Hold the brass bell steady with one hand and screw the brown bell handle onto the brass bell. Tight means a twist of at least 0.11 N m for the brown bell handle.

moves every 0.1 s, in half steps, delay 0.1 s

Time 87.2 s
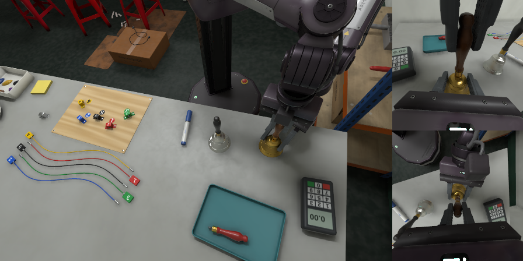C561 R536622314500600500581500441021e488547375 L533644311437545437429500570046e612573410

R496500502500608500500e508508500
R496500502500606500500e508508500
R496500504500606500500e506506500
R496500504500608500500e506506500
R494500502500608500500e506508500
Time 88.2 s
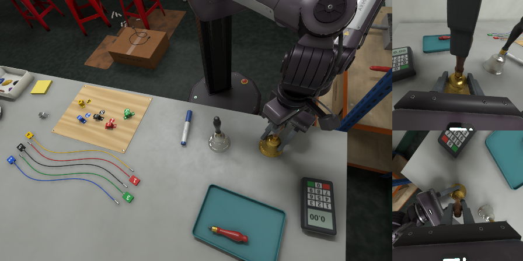C561 R536622314500600500406500465021e489548375 L533644311437545437429500570046e612573410

R494500504498600500510
R494500504498564500500
R496500504500524500500
hold
hold
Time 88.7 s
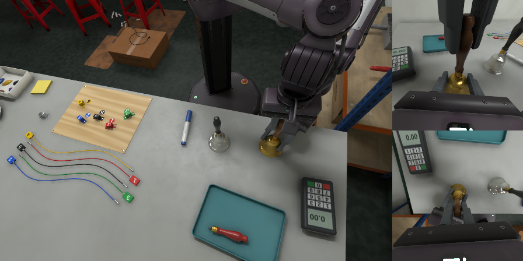C561 R535622314500600500403500524025e489550375 L533644311437545437429500570046e612573410

hold
hold
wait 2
R496500504500454500500e496488504
R496500504500408500500
R494498506500394500500
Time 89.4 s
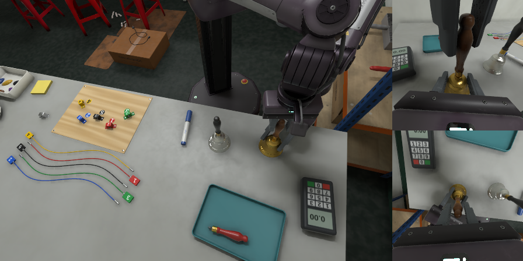C561 R535622314500600500401500489031e488547375 L533644311437545437429500570046e612573410

R496498504500394500500
R498500504500394500500e500492504
R498500504500394500500e504498502
R498500504500394500500e506508498
R498498502500394500500e506508500
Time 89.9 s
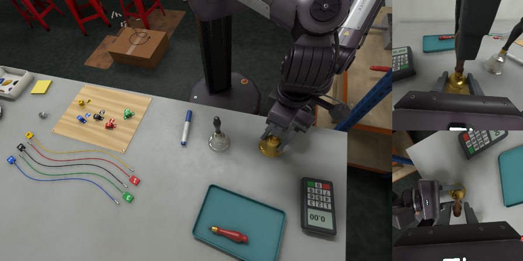C561 R535622314500600500448500414031e487543376 L533644311437545437429500570046e612573410

R498500502500392500500e506508500
R496500504500392500500e506510498
R498500504500394500500e506506500
R498500502500394500500e506506500
R496498502500392500500e506508500
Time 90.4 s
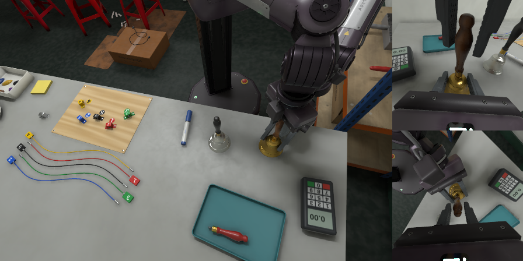C561 R535622314500600500547500412031e486543376 L533644311437545437429500570046e612573410

R498498504500392500500e504512498
R498498504500394500500
R498500502500394500500e506506500
R496500502500392500500e506512498
R496500502500394500500e506510498
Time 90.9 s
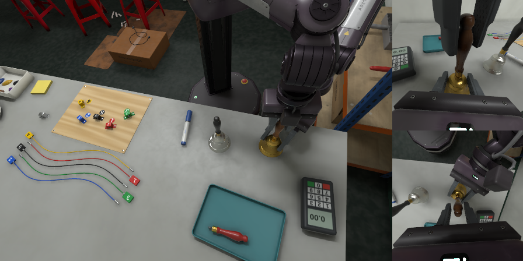C561 R535622314500600500600500505031e486543376 L533644311437545437429500570046e612573410

R498498504500394500500e506506500
R498498504500392500500e506504500
R498500502500392500500e506506500
R498500502500392500500e506508500
R496500504500394500500e506508500
